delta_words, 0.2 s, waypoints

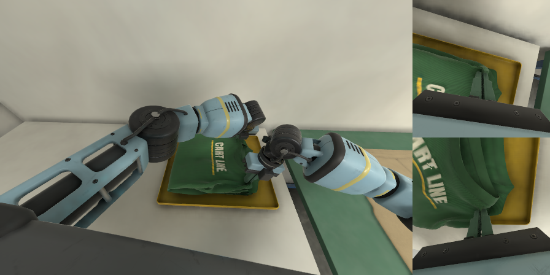R 155 465 241, -25 97 -1, 97 25 0, 4. L 150 461 459, 0 90 43, 100 0 -1, 2. Base. Head 9 46. Camera 551, 0 72 70, 100 0 0

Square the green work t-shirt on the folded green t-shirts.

R right 2 down 5 near 1 tipright 1 open 1 L right 2 down 5 tipaway 1 tipright 1 open 1 B500500500
